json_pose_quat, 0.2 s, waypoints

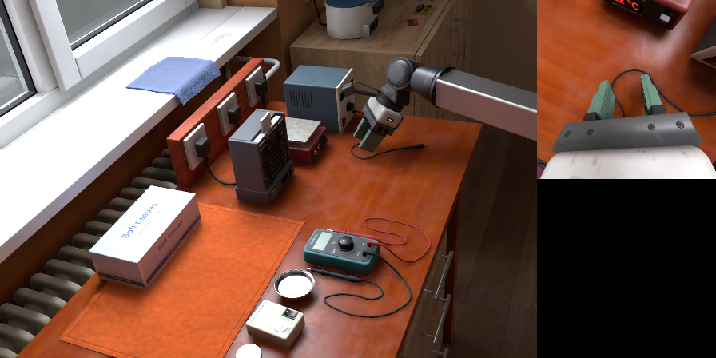R 1068 543 36, 11 55 -83, 98 -20 0, 43. Camera -109 1098 835, 80 -21 -56, -33 -94 -13
{"arm": {"position": [1.068, 0.543, 0.036], "rotation": [0.187, -0.741, -0.604, -0.225], "gripper": 0.043}}

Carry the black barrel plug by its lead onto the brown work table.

{"arm": {"position": [1.067, 0.540, 0.049], "rotation": [0.188, -0.740, -0.604, -0.226]}}
